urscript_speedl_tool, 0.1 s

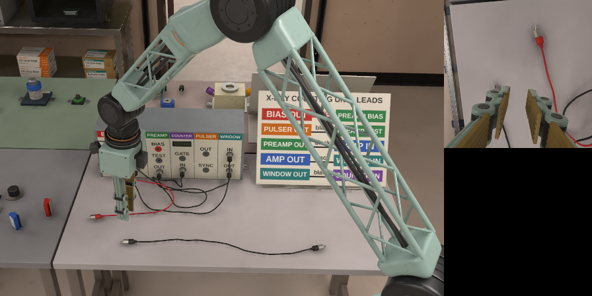R -250 993 1085, -6 100 2, 24 -1 97, 28. Camera 1087, 1 58 81, 100 -2 0

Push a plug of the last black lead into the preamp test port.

speedl(in_tool([-0.059, -0.117, 0.094, 0.03, 0.00, -0.79]), a=5)
rq_move(214)
